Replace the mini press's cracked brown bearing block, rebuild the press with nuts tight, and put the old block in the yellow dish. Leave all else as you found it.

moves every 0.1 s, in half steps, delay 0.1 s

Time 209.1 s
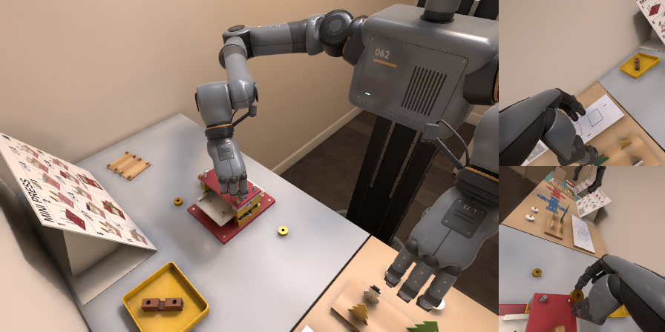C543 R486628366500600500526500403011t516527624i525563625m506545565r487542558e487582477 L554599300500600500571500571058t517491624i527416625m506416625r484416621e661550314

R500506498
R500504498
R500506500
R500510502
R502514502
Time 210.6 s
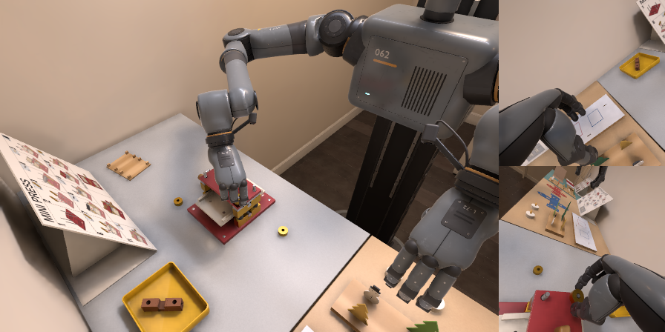C543 R486632366501600500526500403013t517525624i525564626m506545565r487542558e488583477 L554599300500600500571500571058t517491624i527416625m506416625r484416621e661550314

Rt500497500i500503500
Rt500493500i501509500m500499504r500499503
Rt500495500m500500506r500499505
Ri500505500m500500506r500498506
Rm500500505r500499505
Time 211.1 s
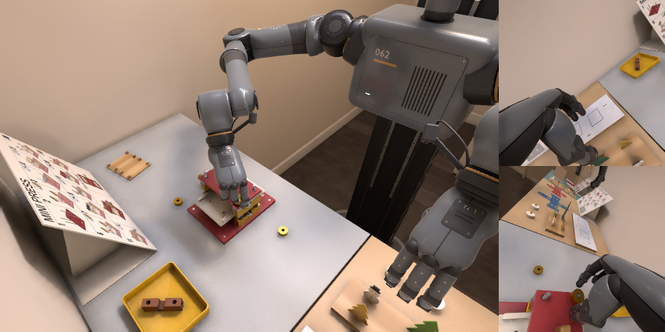C543 R486632366501600500526500403023t516519624i526573626m506544570r487541562e488583477 L554599300500600500571500571058t517491624i527416625m506416625r484416621e661550314

Rm500499504r500499504
Rr500500502
Rr500500501
Rt500501500
R503500495
R507502491
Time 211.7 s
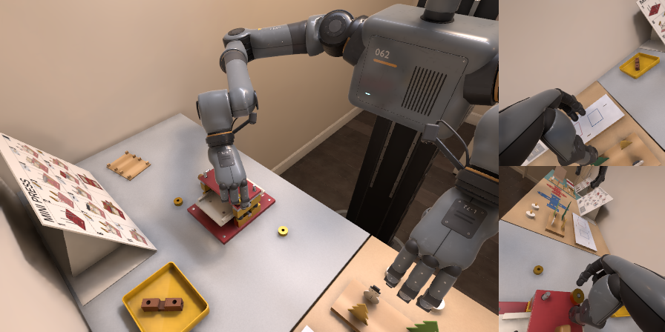C543 R486632366500600500526500403023t516519624i526573626m506543575r487540566e488584477 L554599300500600500571500571058t517491624i527416625m506416625r484416621e661550314

R516504487
R530502485
R533500479i500500499
R526500468t502504499
R508498460t502507499 L502500498
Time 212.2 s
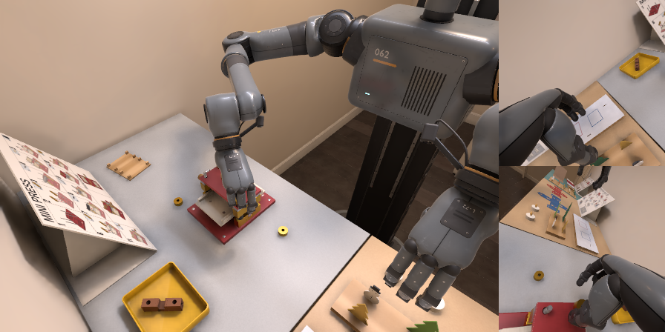C543 R492632362501600501525500403028t516514624i526573625m506543575r487540566e487586473 L554599300500600500571500570058t517491624i527416625m506416625r484416621e661550314

R488498459t500509499
R470500472t498508499 L499502496
R456502492498498502500t494506499
R458502516t494501499 L496500503
R471502535t495498500
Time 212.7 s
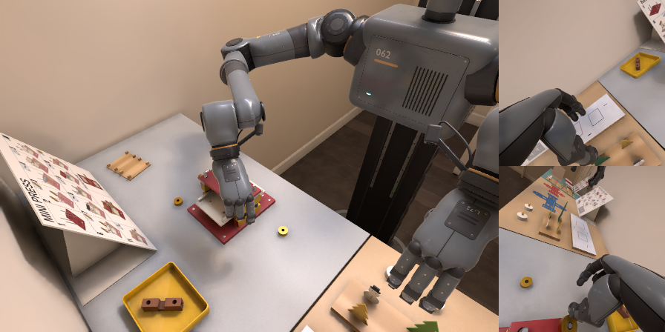C543 R487632355500600500526500403016t519526622i526573625m506543575r487540566e486587468 L555599299500600500571500571058t517491624i527416625m506416625r484416621e661550314

R492502542t497494501
R516502538t499492502 L500498502
R530500524t501491502
R541500506t505494501
R538498486t506498501
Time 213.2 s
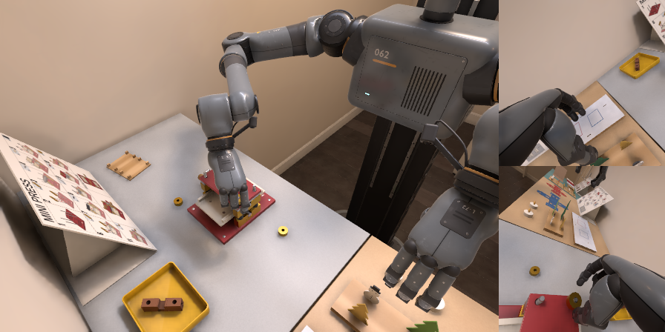C543 R488632364500600500526500403025t511517624i526573625m506543575r487540566e488585475 L554599300500600500571500570058t517491624i527416625m506416625r484416621e661550314

R529500467t506502500 L504500497
R510500460t505506500
R488500461t502510499
R470500472t498511499 L500502498
R456500490t495510499e497492490
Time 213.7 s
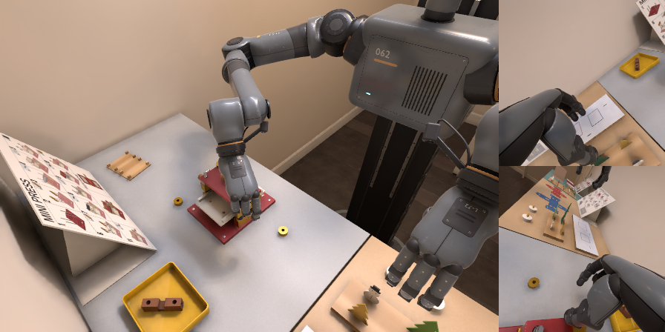C543 R492632356501600500526500403027t525515624i526573625m506543575r487540566e487588467 L555599300500600500571500571058t517491624i527416625m506416625r484416621e661550314

R456502515t494504500
R469502535t493500500 L494500503
R490502542t493495500
R512502541t495490501
R530502528t499488502
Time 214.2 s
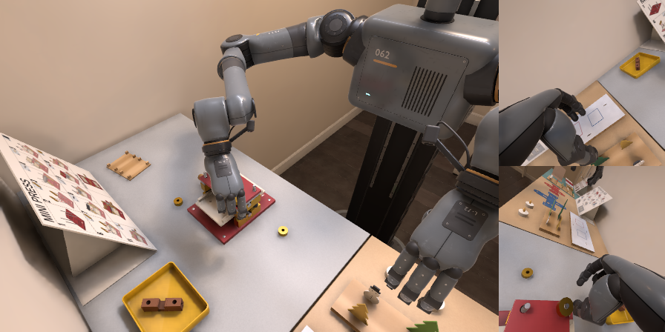C543 R485632361500600499526500403013t512529622i526573625m506543575r487540566e487585473 L554599300500600500571500571058t517491624i527416625m506416625r484416621e661550314

R544502510t504490502
R541500488t507495501
R529500467t507501501 L504500497
R510500458t506505500 L503500495
R488500461t503510500
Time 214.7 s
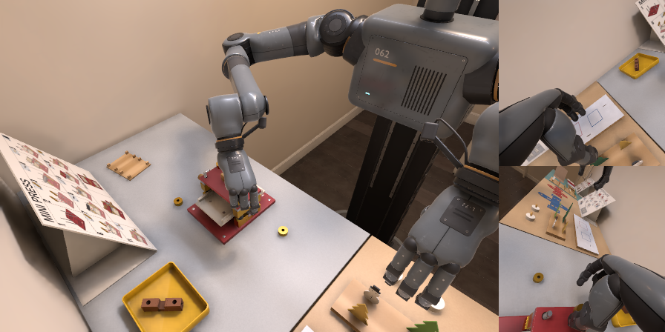C543 R493633360500600500526500403034t518509624i526573625m506543575r487540566e487587471 L554599300500600500571500570058t517491624i527416625m506416625r484416621e661550314

R470500474t499512499
R456500492t496511499
R455502513t494506499
R467504533t492500500 L494500503
R488504542t493496501 L497500505
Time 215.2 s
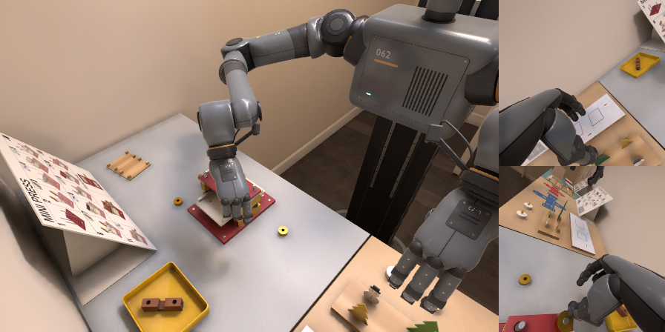C543 R486632357500600500526500403013t521529622i526573625m506543575r487540566e487587469 L555599299500600500571500571058t517491624i527416625m506416625r484416621e662550314

R512502543t494490502 L499498504
R531502530t499488502
R544504510502500498500t504488502 L502498502
R540500486t507494501
R529500467t507500500 L504500497
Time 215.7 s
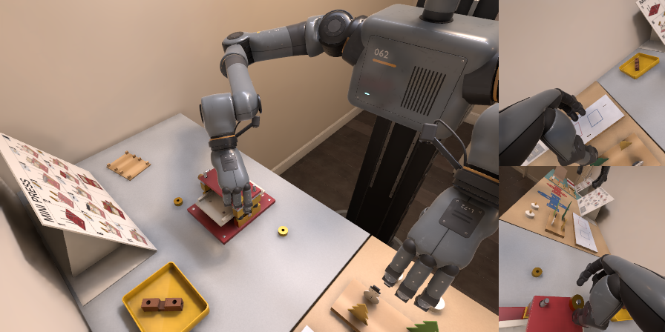C543 R490633364500600500526500403028t512514624i526573625m506543575r487540566e488586474 L554599300500600500571500570058t517491624i527416625m506416625r484416621e661550314

R510500460t506505500e495508464 L503502495
R488500459t503510499e494504462
R470498472t499512499
R456500492t496511499
R455500513t491506499
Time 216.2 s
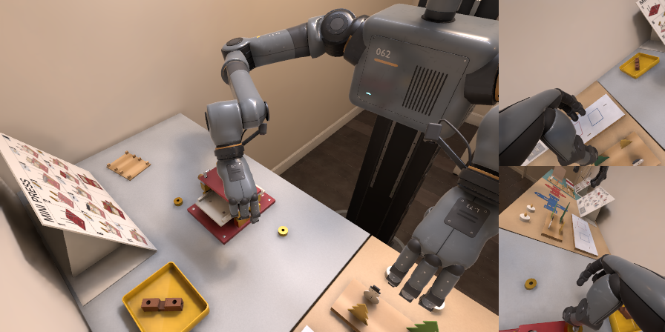C543 R490633355501600500526500403021t524521623i526573625m506543575r487540566e486587467 L556599300500600500571500571058t517491624i527416625m506416625r484416621e662550315

R469502533t493500500 L494500503
R490502542t493496501
R512502543t496492502 L499496504
R517502536t500488502
R506504529t504486503 L502498502
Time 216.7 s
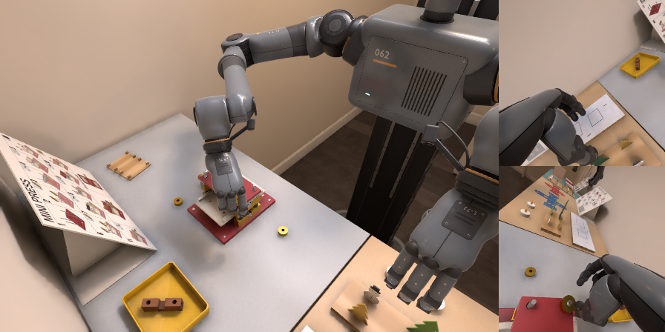C543 R486632362499600499526499403012t510530621i526573625m506543575r487540566e487585475 L554599300500600500571500571058t517491624i527416625m506416625r484416621e661550314

R499508522t505485503
Rt505493501
Rt503501500
L502500498
Rt500504499
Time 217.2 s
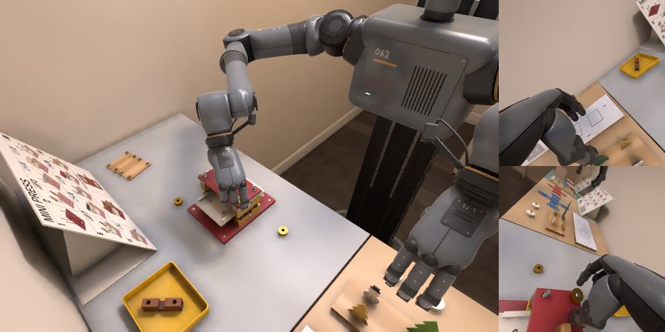C543 R486633366500600500526500403025t517517624i526573625m506543575r487540566e488584477 L554599300500600500571500570058t517491624i527416625m506416625r484416621e661550314

Rt500507499i500496500
R500502500
R500504500t500504500i500496500
Rt500503500i500496500
Rt500503500i500496500
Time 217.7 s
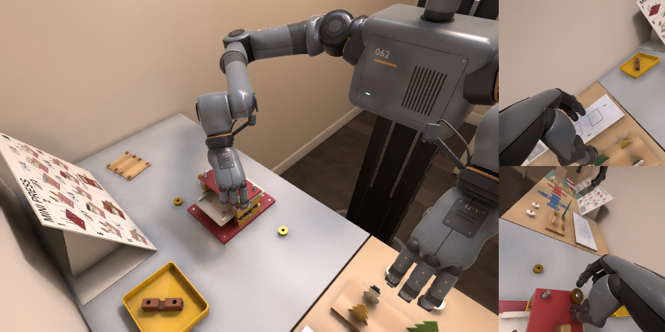C543 R486633366500600500526500403016t517524623i526569625m506543575r487540566e488584477 L555599300500600500571500571058t517491624i527416625m506416625r484416621e661550314

R500498502t500503500i500496500 L498500502
Rt500503500i500496500
Rt500498500i500496500 L500500500
Rt501504499i500496499
Rt502516496i499485495m500500498r500500498
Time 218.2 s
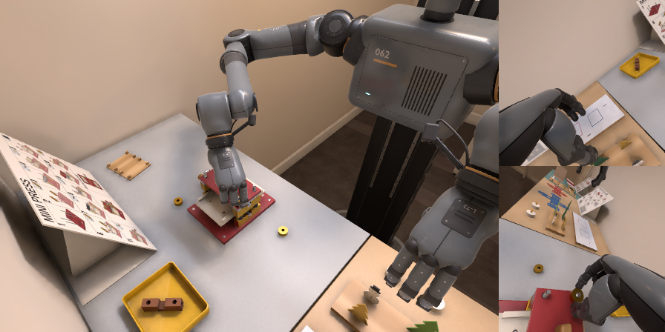C543 R486633366500600500526500403012t517525623i525564625m506543575r487540566e488584477 L554599300500600500571500571058t517491624i527416625m506416625r484416621e661550314

Rt503528491i498475489m500500497r500500497
Rt503530489i498472487m500500497
Rt504530488i498471486m500500497r500500497
Rm500500497r500500497
R498500500500514500500m500500497r500500497
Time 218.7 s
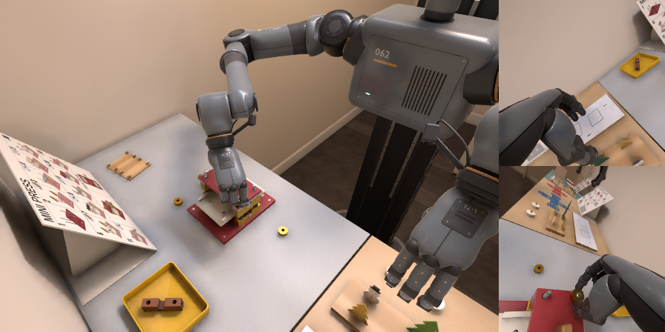C543 R486633366500600500526500403007t515529623i525562624m506543570r487540562e488584477 L555599300500600500571500571058t517491624i527416625m506416625r484416621e661550314

R498498500500538500500m500500497r500500497
R496498503498556500500
R496498503498562500500t509529489m500500497r500501497
R496498503500564500500
R496498503500564502500
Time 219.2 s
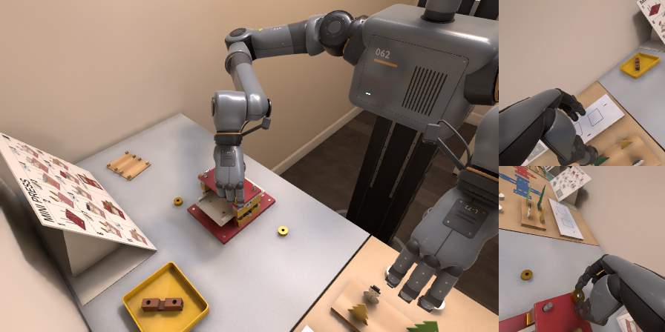C543 R486633366501600500485500401006t512531622i525562624m506544566r487541558e489586481 L555599300500600500571500571058t517491624i527416625m506416625r484416621e661550314

R496498503500564502500t511528489i498471486m500501498r500501499
R496498503500564500500e501526480
R498498502498564500500
R501498504500564500500
R501498504500564500500t513529489i498472486r500501500
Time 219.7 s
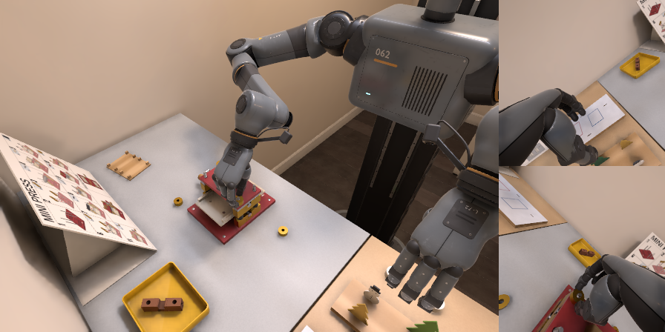C543 R486633367500600499432500427006t511531622i525561624m506545564r487542557e490595474 L555599300500600500571500571058t517491624i527416625m506416625r484416621e661550314

R501498504500562500500
R501496504500548500500
R501496504502526502500t515529488e498506474
hold
R501496504500502500500
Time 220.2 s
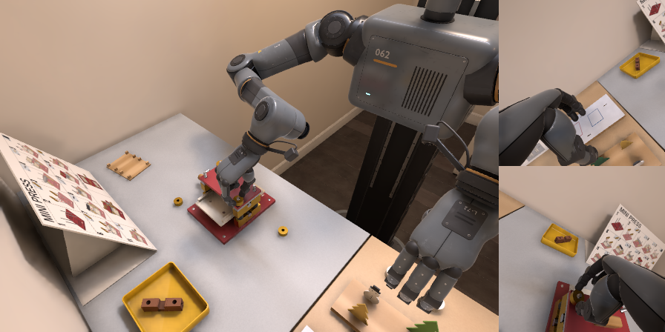C543 R486633367500600500409500459006t510531622i525561624m506545564r486543557e490599466 L554599300500600500571500571058t517491624i527416625m506416625r484416621e661550314

Rt517529488
hold
Rt509515496i498485494
Rt499500500i500499500
R500494502t499499500i500501500
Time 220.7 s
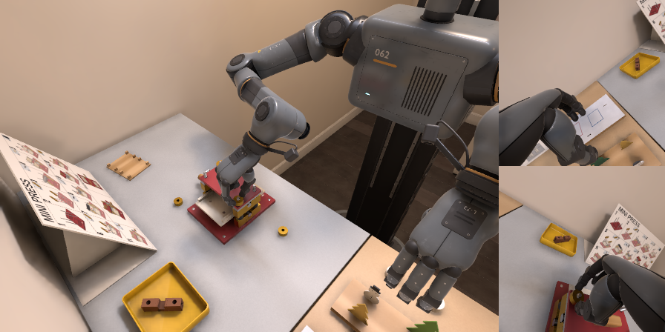C543 R486633367500600499409500459007t510530622i525562624m506545564r486543557e490599467 L554599300500600500571500571058t517491624i527416625m506416625r484416621e661550314

Rt500499500i500501500
R500486502t501499500i500501500
R502468500t500498500i500501500
R510462497502492500500t503491501i501508500m500499504r500499504
R523474494502480500500t505487501i501513500m500500506r500499505 L502500500
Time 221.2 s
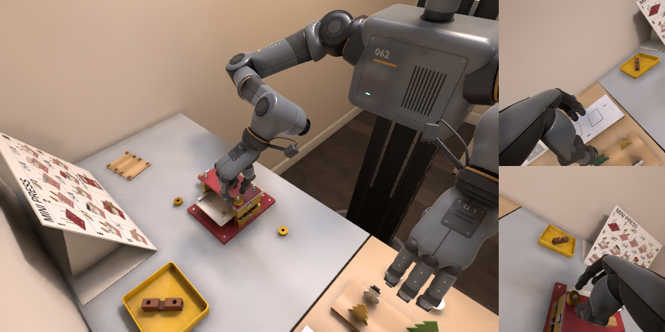C543 R486628367500600499409500459011t510528622i525565625m506544564r486543557e490597466 L554599300500600500571500571058t517491624i527416625m506416625r484416621e661550314

R537492490500472500500t505489501i501510500m500500506r500499505
R545510489500468500500t504494500m500500506r500499505
R547524489500466500500i500502500m500500505r500499504
R547530487500464500500m500500504r500499504
R545532487500464498500t501500500
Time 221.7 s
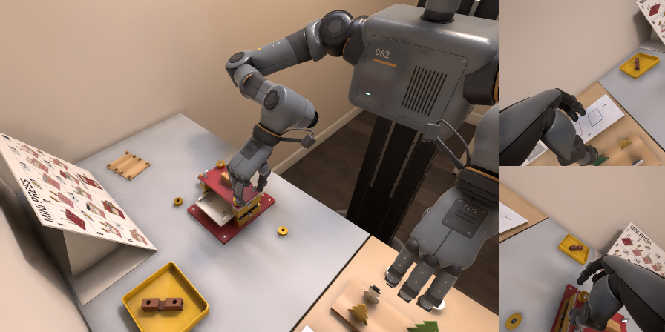C543 R496630365499600500424500435028t516516623i526577625m506544573r487541565e490598467 L555599300500600500571500571058t517491624i527416625m506416625r484416621e661550314

R543534490500464498500e502502512
R541536492500464500500
R539538492500466500500 L498498500
R537540490500466500500
R533544491500464500500
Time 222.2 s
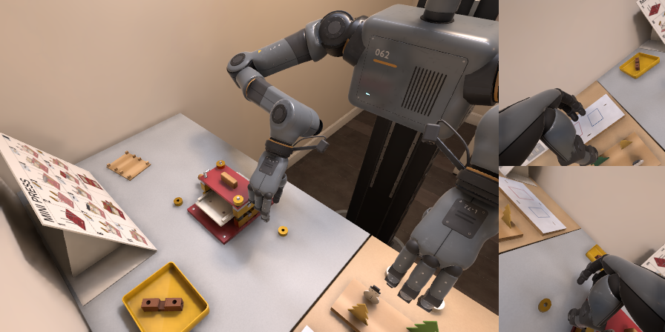C543 R508639362500600500449500414029t517516623i526577625m506544575r487540567e491600469 L554599300500600500571500571058t517491624i527416625m506416625r484416621e661550314

R527544494498466498500
R521544495498470498500
R512534498500478500500
R504516499500488500500
hold
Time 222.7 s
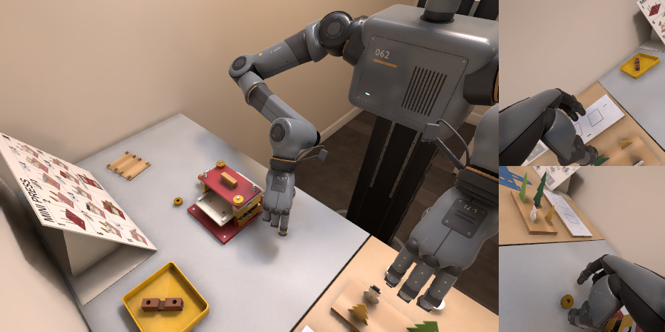C543 R513650360500600500474500404029t517516623i526577625m506544575r487540567e492602470 L554599300500600500571500571058t517491624i527416625m506416625r484416621e661550314

hold
hold
R500516500t500505500i499495500
R500534498
R500540498t500505500i499495500
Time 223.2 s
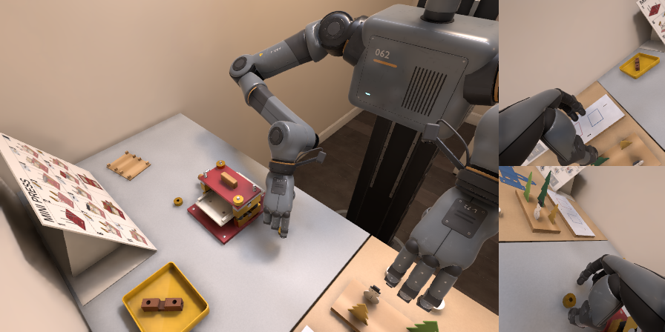C543 R513653360500600500474500403023t517519623i526573625m506544575r487540567e493603470 L554599300500600500571500571058t517491624i527416625m506416625r484416621e661550314

R500534500t500504500i499495500
R500520502t500503500i500495500
Rt500503500i500495500
Rt500504500i500495500
Ri499495500
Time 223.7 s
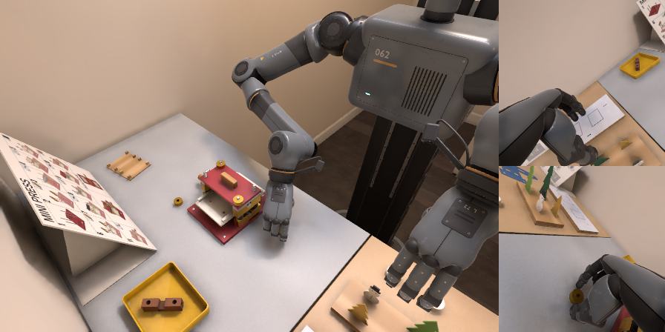C543 R513658360500600500474500403015t517524623i525566625m506544575r487540567e494605471 L554599300500600500571500571058t517491624i527416625m506416625r484416621e661550314

Rt500504500i500495500
Rt500504500i499495500
Rt500501500i500499500
Rt501504499i500496498m500500499r500500499
Rt501506499i500494498m500500497r500500497
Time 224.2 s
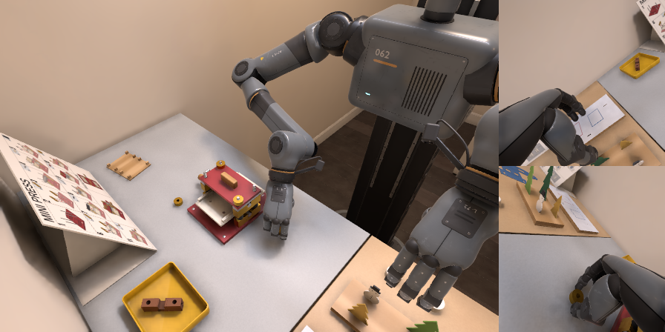C543 R513658360500600500474500403011t517526624i525562625m506544575r487540567e494605471 L554599300500600500571500571058t517491624i527416625m506416625r484416621e661550314

hold
Rt501507498i500493498m500500497r500500497
Rm500500497r500500497
Rt501507499m500500497r500500497
R502498500
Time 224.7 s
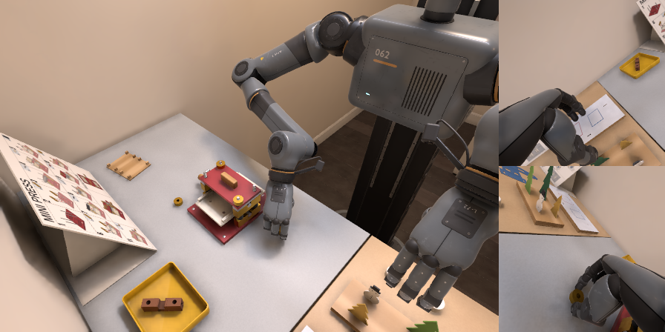C543 R513658360500600500474500403010t516526623i525562625m506544570r487540562e494605471 L554599300500600500571500571058t517491624i527416625m506416625r484416621e661550314

R500494500m500500497r500500497
R500490500
R498484500500498500500
R495468505500488500500m500500498r500501499
R489448510500476500500
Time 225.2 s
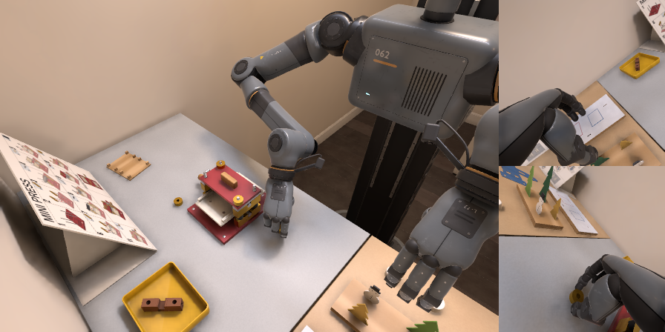C543 R513654360500600500478500402010t516526624i525562625m506544566r487541558e493603471 L554599300500600500571500571058t517491624i527416625m506416625r484416621e661550314

R484438515500470500500
R480434515500468500500
R478434517502468500500
R475438522502468500500e485418524
R471440525502468500500e491422524
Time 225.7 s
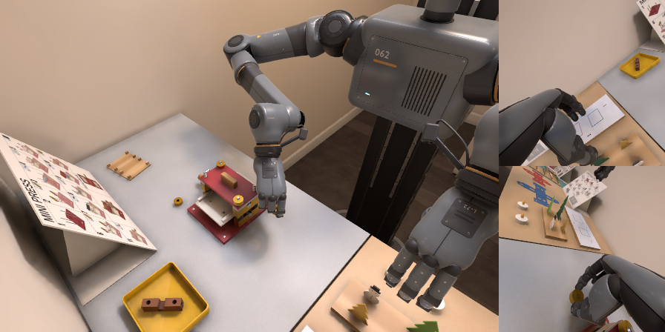C543 R508637365500600500507500400010t516526624i525562625m506544565r487541558e488584477 L554599300500600500571500571058t517491624i527416625m506416625r484416621e661550314

R470442527500468500500
R466446529500468500500
R462452532502468500500
R462466532502470498500
R466478529502476498500
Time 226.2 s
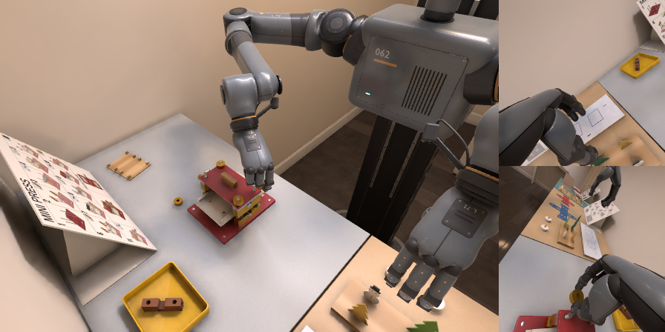C543 R499624373500600499536500407010t516526624i525562625m506544565r487541558e488569483 L554599300500600500571500571058t517491624i527416625m506416625r484416621e661550314

R479490519502486500500
hold
R500500502
hold
R500502500
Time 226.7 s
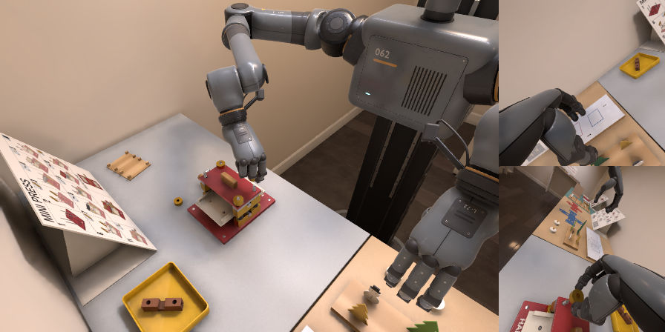C543 R496622375500600500542500409010t516526624i525562625m506544565r487541558e489568485 L554599300500600500571500571058t517491624i527416625m506416625r484416621e661550314

R500510502
R503520504
R503524504
R502524502
R502516498
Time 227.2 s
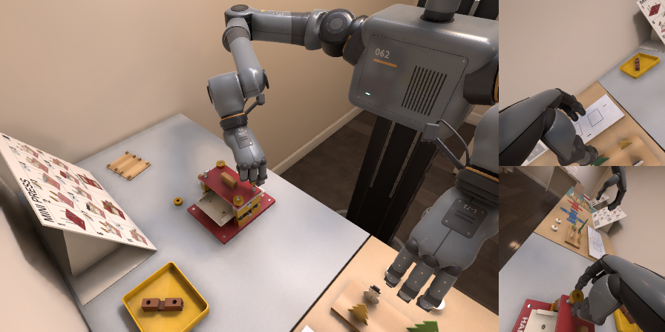C543 R496627376500600500542500409010t516526624i525562625m506544565r487541558e489570485 L554599300500600500571500571058t517491624i527416625m506416625r484416621e661550314

R500510498
R500506498
R500506498
R500506500
R500510502
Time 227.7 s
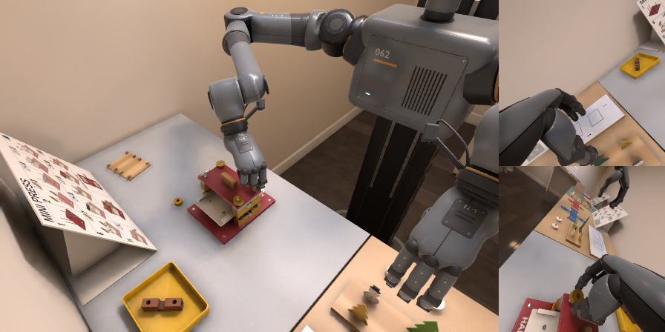C543 R496629375500600500542500409010t516526624i525562625m506544565r487541558e489571484 L554599300500600500571500571058t517491624i527416625m506416625r484416621e661550314

R500512502
R500512500
R500508500
hold
hold
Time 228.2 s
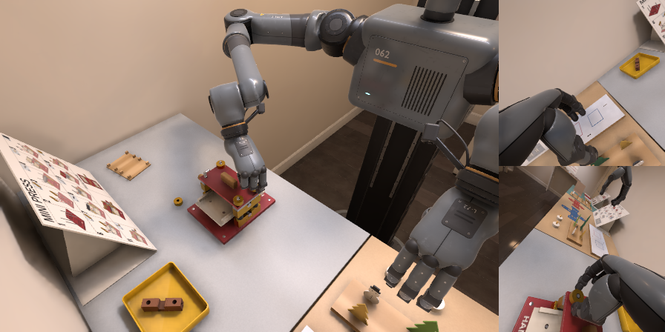C543 R496632375500600500542500409011t516526624i525563625m506544565r487541558e489572484 L554599300500600500571500571058t517491624i527416625m506416625r484416621e661550314

hold
Rt501503499i500497499
Rt501500500i500499500
Rt500499500i500501500
Rt500498500i500502500
Rt500498500i500502500
Rt500497500i500503500
Rt500493500i501508500m500500504r500499503
Rt501496500i501508500m500500506r500499505
Rm500500506r500499506
Rm500500505r500500505
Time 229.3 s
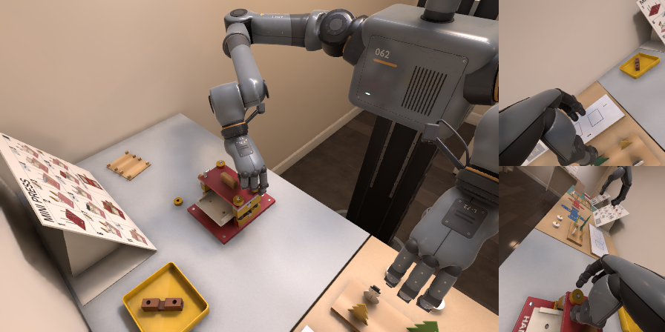C543 R496632375500600500542500409022t517520624i526572625m506544570r487540562e489572484 L554599300500600500571500571058t517491624i527416625m506416625r484416621e661550314

Rm500500504
Rr500500502
R504502497
R509504495
R519502491
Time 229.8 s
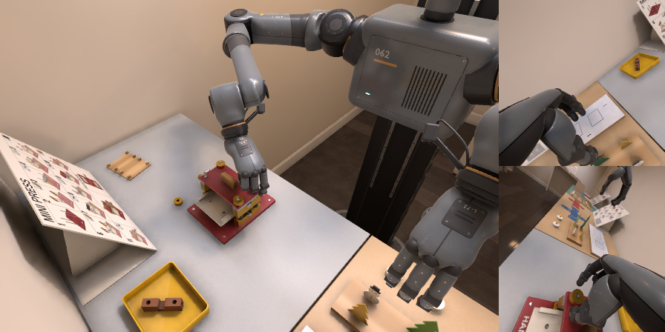C543 R497632375500600500542500409023t517520624i526573625m506544575r487540566e489573484 L554599300500600500571500571058t517491624i527416625m506416625r484416621e661550314

R531500491
R536500484
R530500473
R514498461t500506500 L502502498
R494498458t499508499 L502502498
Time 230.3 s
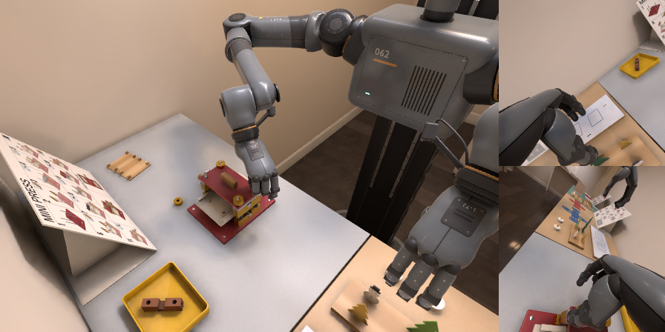C543 R504633371500600501542500409028t518514624i526573625m506544575r487540566e487576479 L554598300500600500571500571058t517491624i527416625m506416625r484416621e661550314

R473500468t497508499
R457500484498498500500t494506499
R457502508t494500500
R466502529t496497500 L496500503
R488500538t499495500
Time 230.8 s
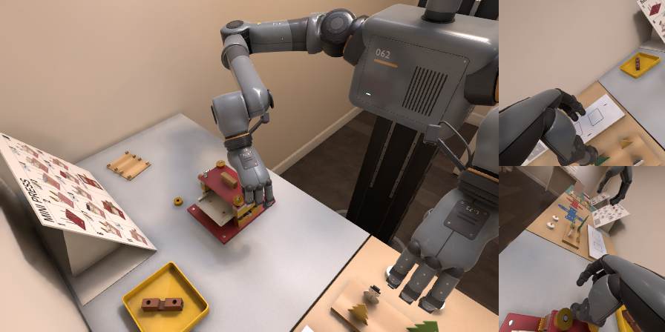C543 R497632367501600500542500409016t515526623i526573625m506544575r487540566e487577478 L555599300500600500571500571058t517491624i527416625m506416625r484416621e661550314

R510498539t501494501
R528500528t502495501
R540500512t504496501
R539500492t505500500e497498492
R530500471t505503500
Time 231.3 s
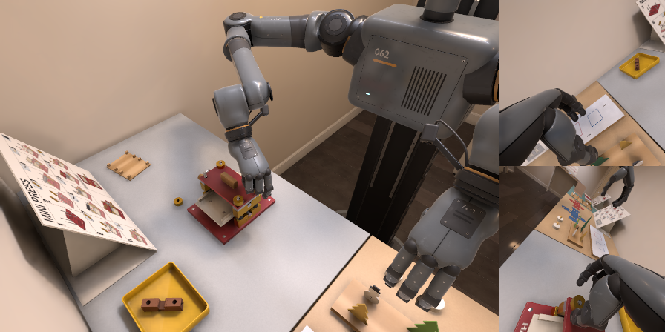C543 R501633374500600500542500409028t514514624i526573625m506544575r487540566e488574483 L554599300500600500571500570058t517491624i527416625m506416625r484416621e661550314

R514500461t504506500 L502500498
R496500458t501509499 L501500496
R475498467t498509499
R459498484t495508499
R456502507t493502500
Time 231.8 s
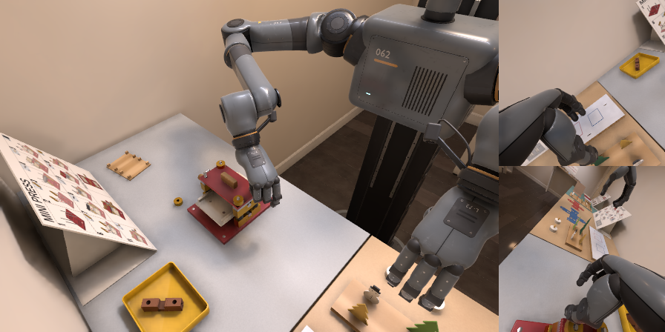C543 R501632366501600500542500409019t523524623i526573625m506544575r487540566e486577475 L555599300500600500571500571058t517491624i527416625m506416625r484416621e662550314

R466502527t493497500 L494500503
R484502539t494494501
R506502542t497490501
R527502530t500490502
R541502514t504492501
